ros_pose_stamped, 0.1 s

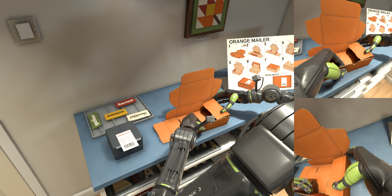R 460 -66 63, 14 86 -50, 98 -20 -9, 96, tips 15 -6 123, 22 107 123, 4 106 125, -12 107 122, -27 101 104. L 387 71 42, 0 -72 -70, -97 17 -18, 0, tips 14 -42 124, 16 -54 125, 4 -54 125, -12 -52 122, -28 -50 109. Base. Camera -55 514 620, 75 -33 -58, -42 -90 -4
right_pose: {position: {x: 0.4601, y: -0.0660, z: 0.0629}, orientation: {x: -0.685, y: -0.529, z: -0.364, w: 0.344}}
right_gripper: {position: 0.0960}
right_thumb: {thumb_x: 0.0153, thumb_y: -0.0063, thumb_z: 0.1231}
right_index: {index_x: 0.0215, index_y: 0.1068, index_z: 0.1235}
right_middle: {middle_x: 0.0040, middle_y: 0.1064, middle_z: 0.1251}
right_ring: {ring_x: -0.0120, ring_y: 0.1069, ring_z: 0.1216}
right_little: {little_x: -0.0272, little_y: 0.1011, little_z: 0.1040}
left_pose: {position: {x: 0.3869, y: 0.0707, z: 0.0423}, orientation: {x: 0.564, y: -0.728, z: 0.310, w: 0.237}}
left_gripper: {position: 0.0000}
left_thumb: {thumb_x: 0.0140, thumb_y: -0.0422, thumb_z: 0.1241}
left_index: {index_x: 0.0165, index_y: -0.0543, index_z: 0.1252}
left_middle: {middle_x: 0.0036, middle_y: -0.0538, middle_z: 0.1250}
left_ring: {ring_x: -0.0121, ring_y: -0.0518, ring_z: 0.1218}
left_little: {little_x: -0.0281, little_y: -0.0501, little_z: 0.1091}
base: {forward: 0.0000, left: 0.0000, turn_left: 0.000}

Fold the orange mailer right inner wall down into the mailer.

right_pose: {position: {x: 0.4602, y: -0.0662, z: 0.0605}, orientation: {x: -0.685, y: -0.533, z: -0.364, w: 0.340}}
right_thumb: {thumb_x: 0.0106, thumb_y: -0.0073, thumb_z: 0.1220}
right_index: {index_x: 0.0223, index_y: 0.1068, index_z: 0.1234}
right_middle: {middle_x: 0.0040, middle_y: 0.1062, middle_z: 0.1249}
right_ring: {ring_x: -0.0119, ring_y: 0.1068, ring_z: 0.1216}
right_little: {little_x: -0.0280, little_y: 0.1039, little_z: 0.1018}
left_pose: {position: {x: 0.3863, y: 0.0708, z: 0.0396}, orientation: {x: 0.566, y: -0.727, z: 0.307, w: 0.239}}
left_thumb: {thumb_x: 0.0181, thumb_y: -0.0731, thumb_z: 0.1081}
left_index: {index_x: 0.0185, index_y: -0.0313, index_z: 0.1142}
left_middle: {middle_x: 0.0045, middle_y: -0.0476, middle_z: 0.1215}
left_ring: {ring_x: -0.0111, ring_y: -0.0450, ring_z: 0.1188}
left_little: {little_x: -0.0277, little_y: -0.0493, little_z: 0.1088}
